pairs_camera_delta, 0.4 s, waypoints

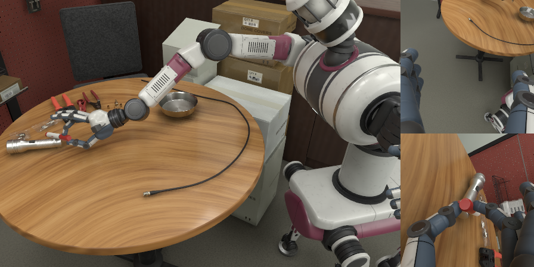R -416 11 1109, -93 36 3, -36 -89 -28, 12, tips 0 -15 144, 23 77 145, 0 14 146, -23 78 145. L 358 74 630, -79 23 57, 38 -55 74, 126, tips 0 76 145, 23 -74 147, 0 -74 147, -23 -74 147. Camera 1464, 1 -81 -58

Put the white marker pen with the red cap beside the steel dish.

R: position x=+7 y=+8 z=-7 rotation rx=+0.2 ry=+2.3 rz=+0.8 grip=-12 thumb thumb_x=+0 thumb_y=+20 thumb_z=-10 index index_x=+0 index_y=+0 index_z=+0 middle middle_x=+0 middle_y=-29 middle_z=-15 ring ring_x=+0 ring_y=+1 ring_z=+0 | L: position x=-1 y=+0 z=+0
